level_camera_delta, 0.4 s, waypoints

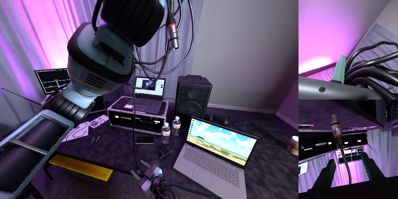R -59 562 346, -71 20 68, -68 10 -73, 56. L 4 -181 353, 13 -65 75, 47 71 53, 13. Head 14 26. Camera 696, 0 44 90, 100 0 0

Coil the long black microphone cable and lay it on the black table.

R478505521500500500499 L501500500500500501487
